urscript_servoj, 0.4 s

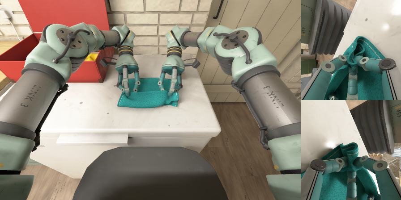R joints 101 4 -130 44 -87 159 24, 462 -78 38, -82 12 -56, -23 83 51, 7, tips 0 -12 143, 9 6 144, -9 8 144. L joints 102 3 -136 43 -87 163 18, 462 81 43, -83 -11 -55, 22 83 -51, 6, tips 0 16 143, 8 1 147, -9 0 147. Torso joints 217. Base. Head 0 48. Camera 106 0 401, 66 0 -75, 0 -100 0
servoj([1.7546, 0.0743, -2.2678, 0.7649, -1.5265, 2.7701, 0.4129]) # right
rq_move(243) # right
set_thumb([0.000, -0.012, 0.143]) # right
set_index([0.009, 0.006, 0.144]) # right
set_middle([-0.009, 0.008, 0.144]) # right
servoj([1.7774, 0.0500, -2.3663, 0.7470, -1.5163, 2.8377, 0.3119]) # left
rq_move(244) # left
set_thumb([0.000, 0.016, 0.143]) # left
set_index([0.008, 0.001, 0.147]) # left
set_middle([-0.009, 0.000, 0.147]) # left
set_torso([0.217])
set_base([0.000, 0.000, 0.0000])
set_head([0.0005, 0.8386])

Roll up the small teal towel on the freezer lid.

servoj([1.7549, 0.0510, -2.2887, 0.6992, -1.5497, 2.7758, 0.3652]) # right
rq_move(232) # right
set_thumb([0.000, 0.007, 0.132]) # right
set_index([-0.016, -0.010, 0.124]) # right
set_middle([0.015, -0.009, 0.124]) # right
servoj([1.7753, 0.0411, -2.3540, 0.7030, -1.5027, 2.7728, 0.3472]) # left
rq_move(208) # left
set_thumb([0.000, 0.000, 0.134]) # left
set_index([-0.027, 0.016, 0.117]) # left
set_middle([0.027, 0.015, 0.117]) # left
set_base([0.000, 0.000, -0.0002])
